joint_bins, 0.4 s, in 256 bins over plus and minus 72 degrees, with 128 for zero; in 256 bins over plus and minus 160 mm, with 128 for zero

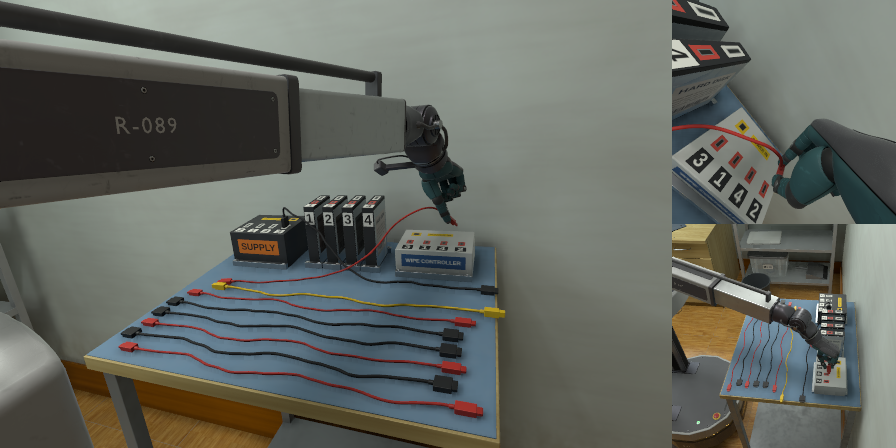R joints 18 83 216 -2 -43 -23, 820 -255 122, 1 -28 -96, 100 0 0, 0, tips 14 37 122, 16 63 122, 7 32 71, -7 29 64, -17 31 57. Torso joints 700. Base. Camera 1 -329 386, 88 35 -31, 34 -94 -9

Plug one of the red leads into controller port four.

134 129 138 160 117 119 0 128 129 128 128 128 128 128 128 128 128 128 128 128 128 128 128 128 128 128
